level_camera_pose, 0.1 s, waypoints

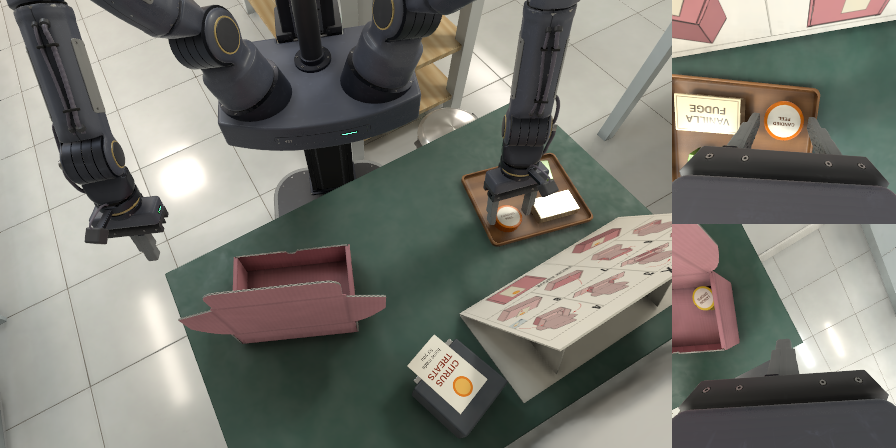R -407 723 350, 2 97 -26, -100 0 -8, 0. L 302 851 475, 6 97 -25, -97 0 -26, 68. Base. Camera 886, -7 87 48, 100 8 0
R398681338502597474400500492000 L576713369506597475403500474068 B500500500

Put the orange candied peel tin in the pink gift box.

R398681338502597475400499492000 L576714369507596475403500475065
